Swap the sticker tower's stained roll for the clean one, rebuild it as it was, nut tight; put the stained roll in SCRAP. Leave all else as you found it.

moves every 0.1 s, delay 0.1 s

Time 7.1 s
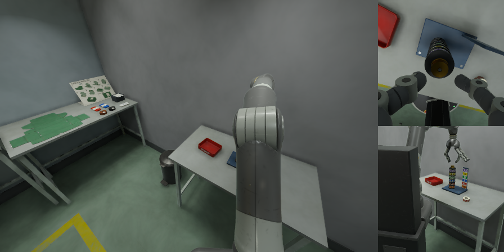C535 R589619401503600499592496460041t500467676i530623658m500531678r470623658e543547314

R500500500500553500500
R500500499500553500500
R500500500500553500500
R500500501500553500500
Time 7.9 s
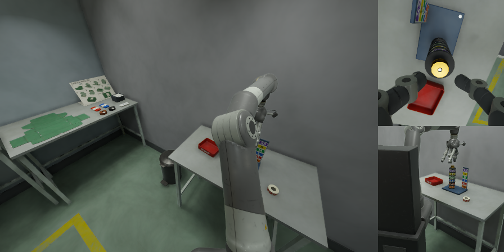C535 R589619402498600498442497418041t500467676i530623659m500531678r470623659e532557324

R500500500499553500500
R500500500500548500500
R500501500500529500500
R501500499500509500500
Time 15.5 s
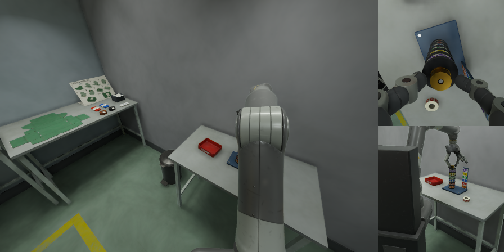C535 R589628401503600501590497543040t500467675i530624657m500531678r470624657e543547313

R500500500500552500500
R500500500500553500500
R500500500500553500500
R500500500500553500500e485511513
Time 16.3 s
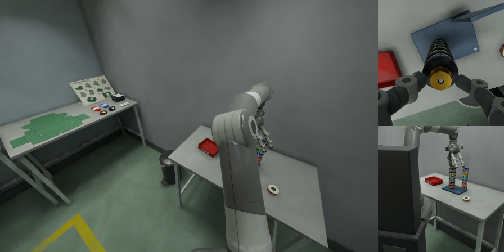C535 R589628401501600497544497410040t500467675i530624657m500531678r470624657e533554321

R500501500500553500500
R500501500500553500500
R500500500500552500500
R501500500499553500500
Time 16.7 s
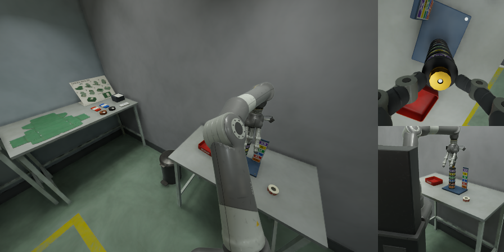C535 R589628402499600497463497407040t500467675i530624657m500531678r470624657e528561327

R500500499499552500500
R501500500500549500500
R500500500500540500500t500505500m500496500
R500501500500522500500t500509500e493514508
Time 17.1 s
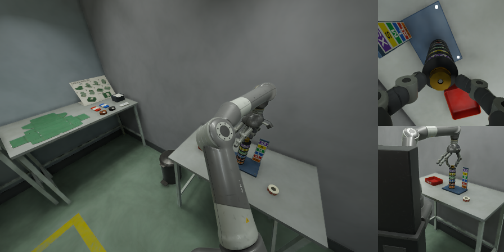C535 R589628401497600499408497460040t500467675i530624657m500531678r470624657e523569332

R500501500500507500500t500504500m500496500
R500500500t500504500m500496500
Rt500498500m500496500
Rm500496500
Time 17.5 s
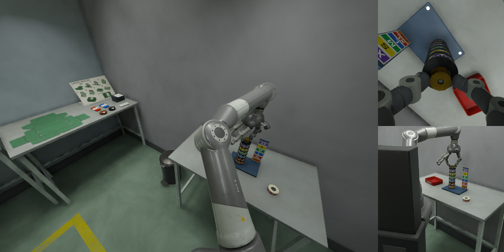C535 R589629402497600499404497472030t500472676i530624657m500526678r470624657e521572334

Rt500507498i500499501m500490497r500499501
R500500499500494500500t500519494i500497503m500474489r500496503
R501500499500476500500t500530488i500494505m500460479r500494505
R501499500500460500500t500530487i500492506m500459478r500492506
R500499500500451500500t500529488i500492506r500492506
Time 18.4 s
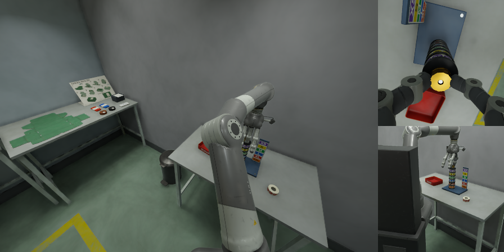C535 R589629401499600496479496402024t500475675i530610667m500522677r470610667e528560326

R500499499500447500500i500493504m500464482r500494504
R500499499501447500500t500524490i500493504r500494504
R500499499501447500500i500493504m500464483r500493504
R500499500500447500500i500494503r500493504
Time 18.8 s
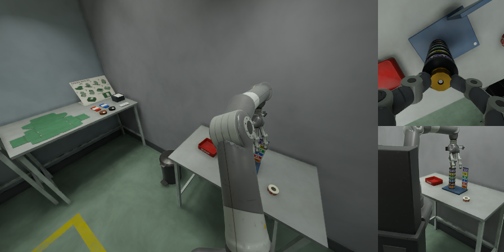C535 R589629401502600498558497418024t500474675i530602672m500522677r470602672e533554320

R500499500500447500500i500494503m500465483r500493503
R500499499500447500500
R500499499500447500500
R500499500500446500500
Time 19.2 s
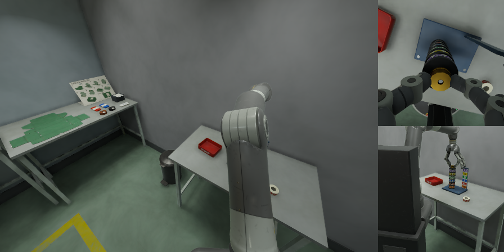C535 R589629401504600500599496488024t500475675i530596675m500522677r470595676e539549315

R500499500500447500500
R500499499500448500500
R500499500500449500500
R500499500500450501500e510497495
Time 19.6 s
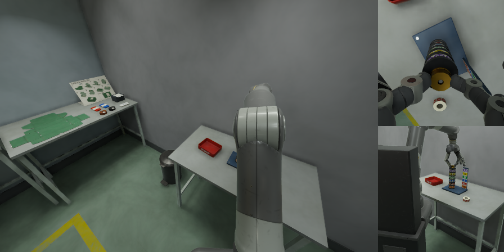C535 R589628401503600502576496565024t500475675i530595676m500522677r470594676e545546311

R500499500500450501500
R500499500500450500500
R500499500500451500500
R500499500500452500500
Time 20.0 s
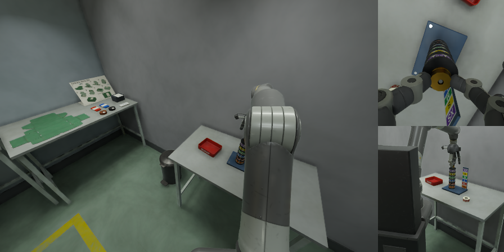C535 R589628402501600504518496598024t500475675i530595676m500522677r470594676e548545310

R500499500500452500500
R500499500500451500500
R500499500500451500500
R500500499500452500500
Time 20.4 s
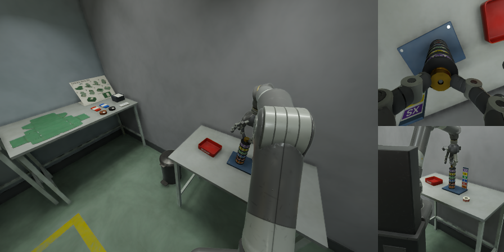C535 R589628402498600503438496578024t500475675i530595676m500522677r470594676e555545309

R500499499500452500500
R500499500500451500500
R500499500500451500500
R500499500500452500500
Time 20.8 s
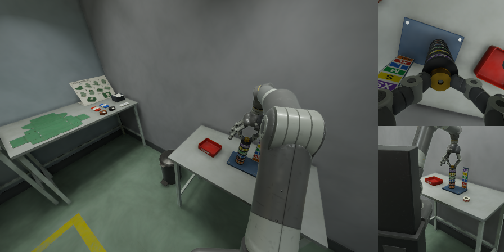C535 R589628401497600501403496523024t500475675i530595676m500522677r470594676e558545308

R500500500500453500500
R500500499500457500500t500518494m500473489
R500499499500474500500t500506498m500490497
R500499500500491500500t500499500m500501500
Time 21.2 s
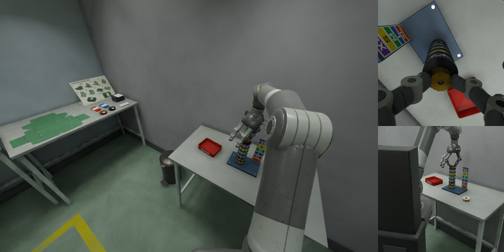C535 R589628401497600499412497453024t500474675i530595676m500522677r470594676e562546309

R500500500t500498500m500502500
Rt500497500m500503500
Rt500496500m500503500
Rt500495500i500514493m500505500r500514493
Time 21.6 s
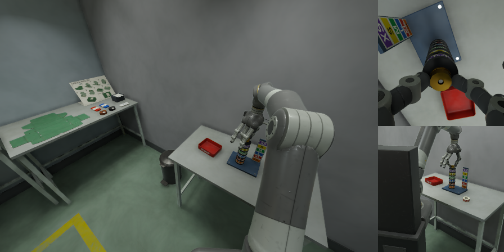C535 R589628402497600499416497446032t500471675i530595676m500526678r470594676e562547309

Ri500517491r500520489
R500500500500510500500i500517490
R500500500500529500500i500516489r500517488e491499501
R499500499500543500500i500513490m500501500
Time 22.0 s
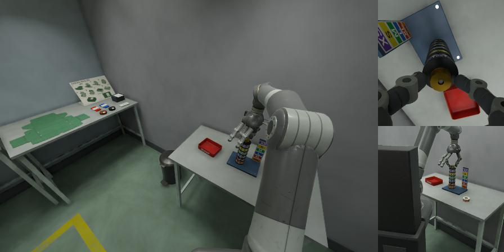C535 R589628402496600499406496465040t500467675i530615665m500530678r470615665e561546309

R499499500500547500500r500509493
R501499500500548500500i500505496r500505496
R500500500499549500500
R499500499499548500500
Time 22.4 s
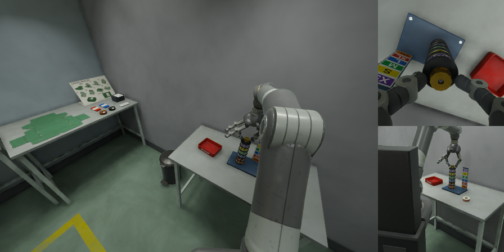C535 R589628402497600501408496539040t500467675i530624657m500531678r470624657e557546309

R500500500500548499500
R501500500500548499500
R499500500500548500500
R499500500500548500500
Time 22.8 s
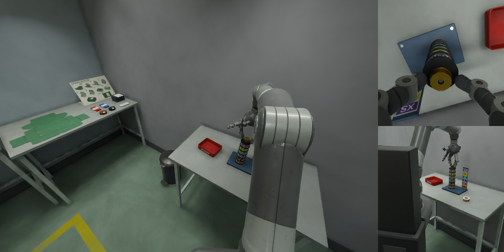C535 R589628402499600503460497591040t500467675i530625657m500531678r470625657e552545309

R500500500500549500500
R501500500500550500500
R500500500500551500500
R500500499500551500500
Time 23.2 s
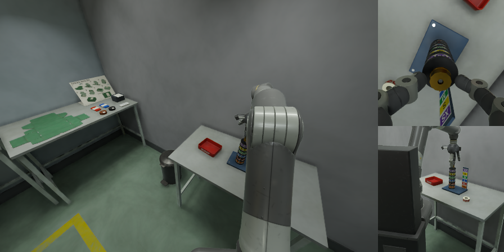C535 R589628402501600503536497593040t500467675i530625657m500531678r470625657e548546311

R500500500500550500500e486504507
R500500500500550500500
R499500500500551500500
R500500500500552501500
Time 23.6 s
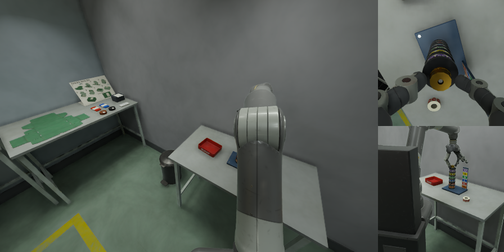C535 R589628401502600501587497549040t500467675i530625657m500531678r470625657e543547313

R500500500500553501500
R500500500500553500500
R500500500500553500500
R500500500500553500500
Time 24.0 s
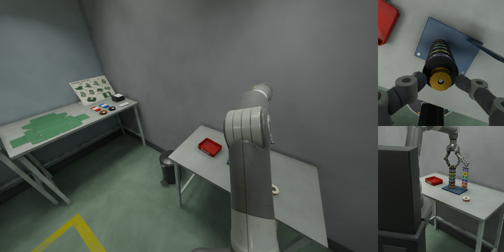C535 R589628401502600500595498469040t500467675i530625657m500531678r470625657e538550317

R500500500500553500500e485512512
R500500500500553500500
R500500500500553500500
R500500500500553500500
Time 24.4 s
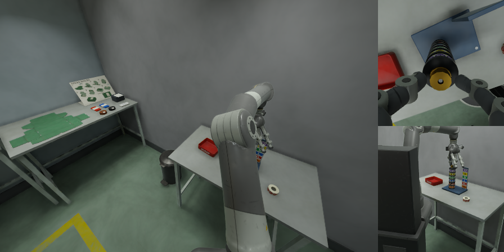C535 R589628401501600499531499405040t500467675i530625657m500531678r470625657e531556322

R500500500500553500500
R500500500500553500500
R500500500500553500500
R500501499500553500500
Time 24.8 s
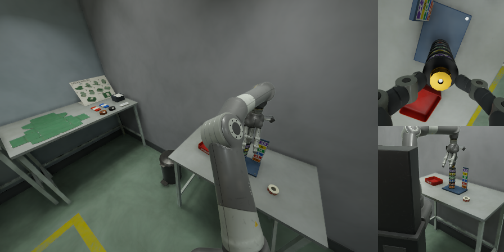C535 R589628401500600499460499409040t500467675i530625657m500531678r470625657e526561326

R500501500500552500500
R500500500500548500500
R500500500500537500500t500506500m500494500e491519512
R500500500500519500500t500502500m500497500
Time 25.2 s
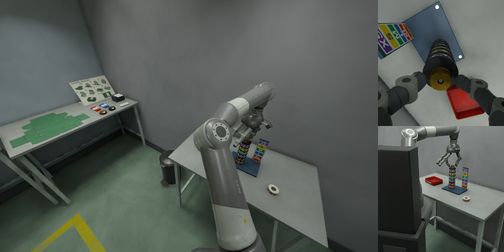C535 R589628401499600500407499462040t500467675i530625657m500531678r470625657e520569332

Rt500511497i500497502m500483495r500496504e498507504
Rt500504501i500500499m500496501r500501500
Rt500503501i500501499m500502501
Rt500506499i500500501m500489497r500499500
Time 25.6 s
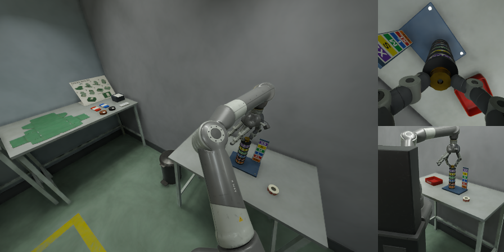C535 R589628401499600500404499472028t500472675i530623658m500524677r470624658e519573334

Rt500518493i500496504m500470487r500496504
R500501500500491500500t500527487i500493506m500457477r500493506
R500500499500473500500t500526488i500490508m500460479r500492506
R500500499500457500500t500527488i500492506m500459479r500492506
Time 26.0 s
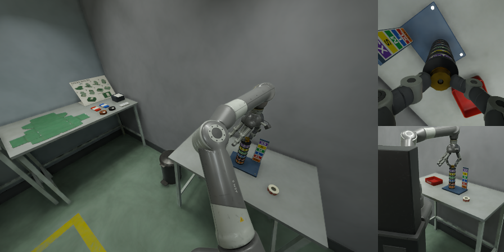C535 R589628401499600500411499454024t500474675i530615665m500522677r470617664e520571332

R500500499500450500500t500527489i500495504r500493505
R500499499500447500500i500498501r500492505
R500500500500446500500
R500500500500447500500i500499500r500494504
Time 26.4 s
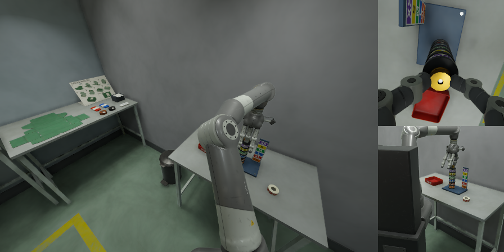C535 R589628401499600499463499407024t500475675i530608670m500522677r470608670e524563328

R500500500500447500500t500526489i500495503m500460480r500493504
R500500500500447500500i500493504
R500500500501447500500i500493504r500497501
R500500500501447500500r500498501
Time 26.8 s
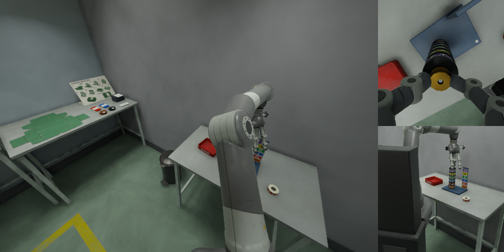C535 R589628401500600499543499410024t500475675i530603673m500522677r470601674e531556323

R500500500500447500500i500497502r500497501
R500500500500447500500
R500500500500447500500
R500500500500447500500i500500499r500496501e511494493
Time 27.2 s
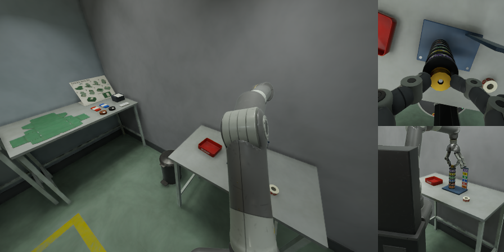C535 R589628402501600500598499482024t500475675i530600675m500522677r470598675e539550317

R500500500500446500500
R500500500500447501500
R500500500500448501500i500496502
R500500500500449500500
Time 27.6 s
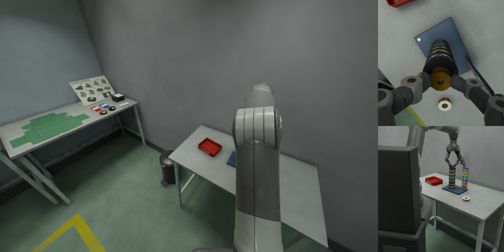C535 R589628402501600500586499552024t500475675i530600674m500522677r470594676e543548315

R500500500500449500500
R500500500500450500500
R500500500500450500500
R500500500500449501500
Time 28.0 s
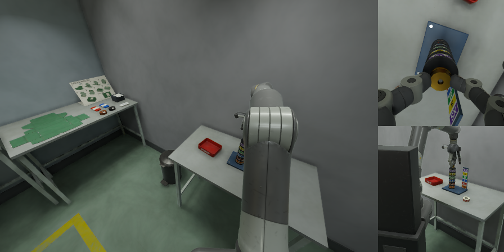C535 R589628402501600501514499599024t500475675i530595676m500522677r470594676e549546311

R500500500500449501500
R500500499500449500500
R499500499500449499500e506499498
R500500500500449500500
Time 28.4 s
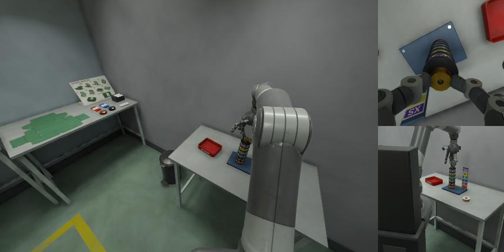C535 R589628402500600501438499579024t500475675i530595676m500522677r470594676e553545310

R500500500500450500500
R500500499500450500500
R500500499500449500500
R500500500500449500500t500525490i500499500m500461480
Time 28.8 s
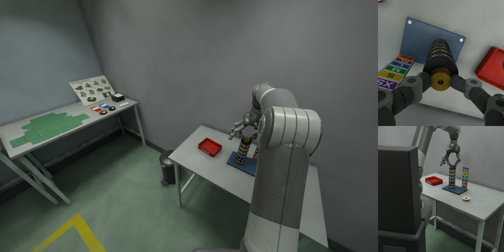C535 R589628401499600501401499512024t500475675i530595676m500522677r470594676e558545308

R500500499500451499500
R500500499500454499500t500523491m500464483
R500500500500468500500t500510497m500483494
R500500500499486500500t500499500i500501500m500500501
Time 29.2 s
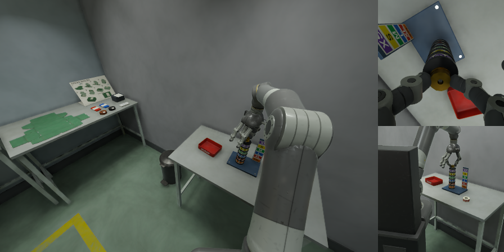C535 R589628401499600500414499449025t500474675i530594676m500522677r470594676e561546308

Rt500498500m500501500
Rt500498500m500503500
Rt500497500m500503500
Rt500497500i500502499m500504500r500502499
hold
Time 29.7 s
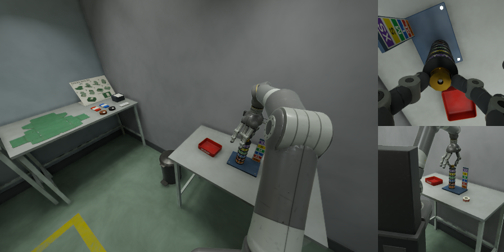C535 R589628401499600499416499446032t500471675i530595676m500526677r470594676e561546308

R500500500501505500500i500514492m500503500r500513493
R500500500501521500500t500498500i500517490m500503500r500516491
R500500500500537500500i500519487r500521487
R500500500500546500500i500515489r500514491
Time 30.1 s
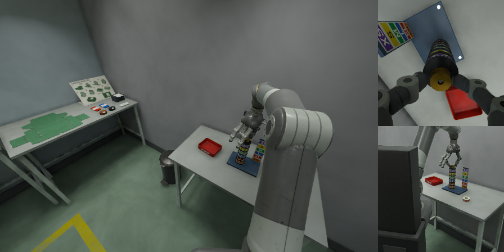C535 R589628402499600500409499459037t500469675i530606670m500529678r470604671e560545308

R499500500500550500500i500511491r500509494
R500499499500551500500i500507495r500506496e489500504
R500500500500551500500i500504497r500506496
R500500500500550500500i500503498r500505496
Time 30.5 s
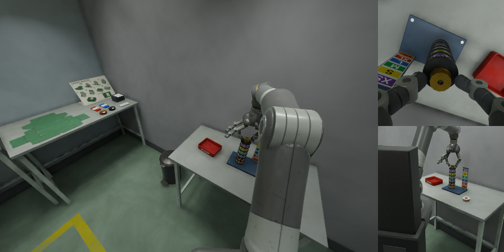C535 R589628401499600500409499542040t500467675i530623658m500530678r470621660e555545310

R501500500500550500500i500501499
R500500500500551500500
R499500500500551500500
R500500500500551500500
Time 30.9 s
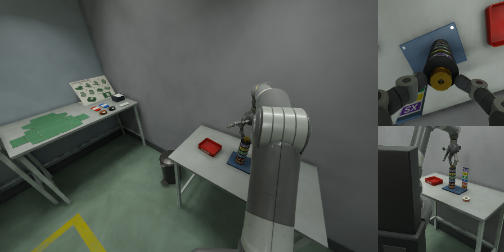C535 R589628402500600501466499594040t500467675i530624657m500530678r470624657e551546311

R501500500500550500500
R500500500500550500500
R499499500501551500500
R500499499500551500500e486502505
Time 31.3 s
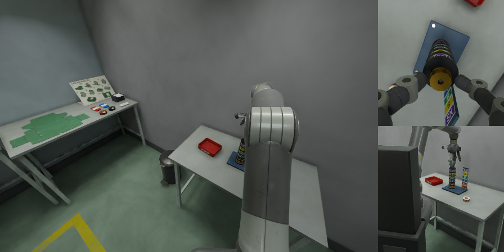C535 R589628402500600501543499590040t500467675i530624657m500530678r470624657e547547312

R501500499500550500500
R500501501500551500500
R500500500500552500500
R500499500500553500500
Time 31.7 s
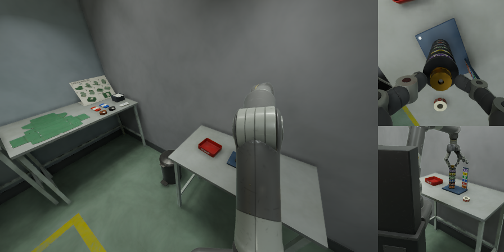C535 R589628401500600500595499531040t500467675i530624657m500530678r470624657e541549315

R500500500500553500500
R500500500500553500500
R500500499500553500500
R500500500500553500500e484511510
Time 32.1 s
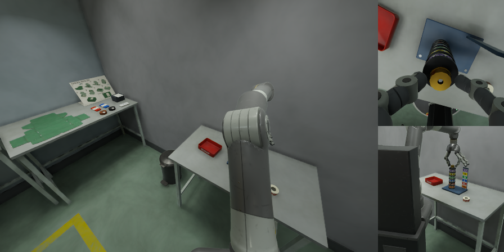C535 R589628401500600500587500451040t500467675i530624657m500530678r470624657e536552319

R499501500500553500500
R499501501499553500500
R500500500499553500500
R500500500500553500500
